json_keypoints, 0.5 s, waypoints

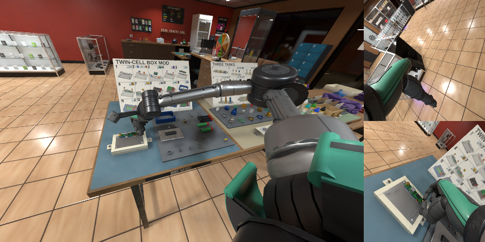R 535 -194 37, 6 1 -100, 100 -4 5, 0, tips 17 36 106, 19 56 108, 7 44 72, -9 41 65, -21 40 58. L 477 360 298, 0 0 -100, -85 -53 0, 96, tips 15 12 123, 21 -106 124, 4 -106 125, -13 -107 122, -28 -104 102. Base. Head -40 30. Camera 130 -58 400, 59 -56 -58, -64 -76 9
{"right": {"points": [527.9, -194.5, 156.5, 524.5, -193.5, 36.2, 544.5, -194.3, 37.3], "thumb": [17.5, 36.0, 105.9], "index": [18.8, 55.7, 108.1], "middle": [6.6, 44.3, 72.5], "ring": [-9.5, 40.6, 65.2], "little": [-21.4, 39.9, 58.4]}, "left": {"points": [476.7, 359.5, 417.6, 427.8, 328.7, 297.5, 526.1, 390.3, 297.7], "thumb": [15.1, 12.0, 123.1], "index": [21.1, -105.7, 124.2], "middle": [4.0, -106.2, 125.3], "ring": [-12.5, -106.9, 121.5], "little": [-28.1, -104.4, 102.2]}, "base": [0.0, 0.0, 0.000], "head": [-0.704, 0.522]}

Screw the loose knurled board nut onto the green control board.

{"right": {"points": [527.9, -194.4, 155.7, 523.4, -193.3, 35.3, 545.6, -194.2, 36.5], "thumb": [10.3, 34.7, 105.0], "index": [26.4, 57.8, 107.3], "middle": [6.6, 44.3, 71.8], "ring": [-9.5, 40.6, 64.4], "little": [-21.2, 40.0, 58.5]}, "left": {"points": [477.1, 359.6, 417.4, 428.1, 328.9, 297.4, 526.5, 390.4, 297.5]}}
